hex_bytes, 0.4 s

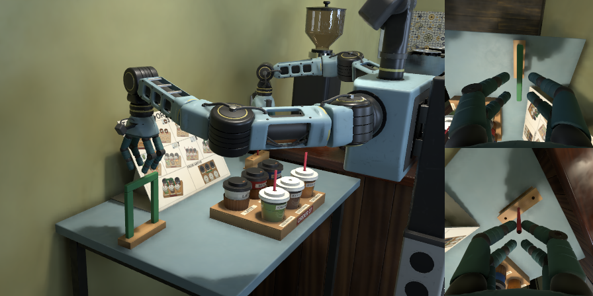R 169 454 1721, 0 100 0, 93 0 37, 6, tips 18 -11 131, 19 12 131, -19 11 131, -19 -11 131. L -194 405 1128, 0 100 0, -86 0 50, 28, tips 19 22 131, 19 -22 131, -19 -22 131, -19 22 131. Base. Camera 612, 1 30 95, 100 -4 0

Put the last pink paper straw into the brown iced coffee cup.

800800800800800800FFF8008197F88007C27EE8007B57EA8008497EA800800800800800800BF8800800800800800800800800800800800800800800800
